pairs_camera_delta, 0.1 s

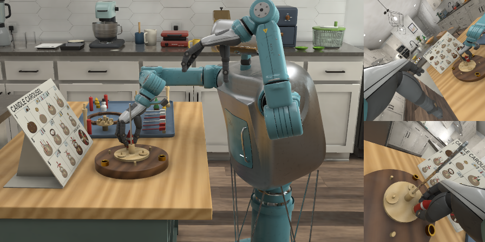R -186 72 1642, 0 97 26, -87 13 -47, 17, tips 15 30 124, 23 63 125, 7 63 125. L 67 -134 1265, -25 91 32, 96 28 -4, 96, tips 15 12 123, 21 -106 124, 4 -106 125. Base. Camera 626, 0 -96 -30

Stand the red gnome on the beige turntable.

R: position x=+0 y=+2 z=+1 grip=-15 thumb thumb_x=+1 thumb_y=+12 thumb_z=-3 index index_x=-1 index_y=-7 index_z=-2 middle middle_x=+0 middle_y=-5 middle_z=-2 | L: position x=+0 y=+0 z=+0 | base forward=+0 left=+0 turn_left=+0.0
